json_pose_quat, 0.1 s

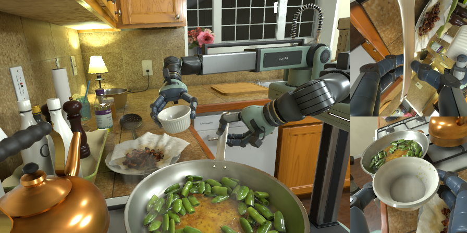R 701 161 166, 13 87 -48, 96 -24 -17, 78, tips 0 -51 146, 12 47 146, -12 42 146. L 569 198 114, 51 -67 -54, 67 -8 74, 5, tips 0 12 144, 12 -9 145, -12 -12 147. Camera 794 775 370, -15 -94 -31, -98 17 -5
{"right": {"position": [0.701, 0.161, 0.166], "rotation": [0.367, -0.705, -0.495, -0.352], "gripper": 0.078, "thumb": [0.000, -0.051, 0.146], "index": [0.012, 0.047, 0.146], "middle": [-0.012, 0.042, 0.146]}, "left": {"position": [0.569, 0.198, 0.114], "rotation": [0.480, 0.735, 0.478, 0.035], "gripper": 0.005, "thumb": [0.000, 0.012, 0.144], "index": [0.012, -0.009, 0.145], "middle": [-0.012, -0.012, 0.147]}}

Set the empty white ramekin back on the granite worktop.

{"right": {"position": [0.707, 0.089, 0.161], "rotation": [0.379, -0.636, -0.551, -0.385], "gripper": 0.063, "thumb": [0.000, -0.036, 0.145], "index": [0.012, 0.035, 0.146], "middle": [-0.012, 0.031, 0.146]}, "left": {"position": [0.569, 0.199, 0.115], "rotation": [0.479, 0.735, 0.478, 0.035], "gripper": 0.000, "thumb": [0.000, 0.007, 0.142], "index": [0.012, 0.001, 0.140], "middle": [-0.012, -0.001, 0.142]}}
